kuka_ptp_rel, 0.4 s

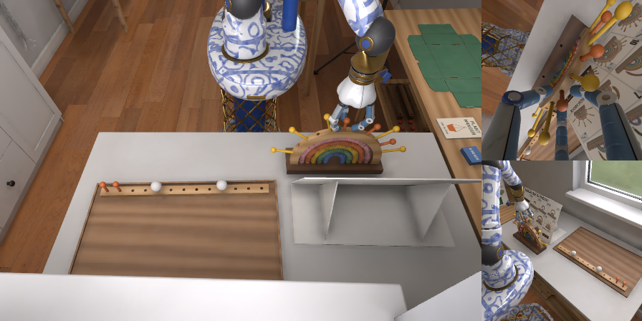R joints -30 27 12 108 -10 46 45, 403 280 200, 2 -1 -100, 100 5 2, 34, tips 0 -25 146, 20 12 146, -23 13 146. Torso joints 566. Base. Camera 992 50 836, -59 -6 -81, -4 100 -4

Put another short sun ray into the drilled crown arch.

PTP_REL {A1 1.14, A2 -4.38, A3 0.75, A4 -2.14, A5 1.65, A6 6.36, A7 -1.89}
GRIP(37.8)
SET_middle({middle_x 1.6, middle_y -1.3, middle_z -0.1})
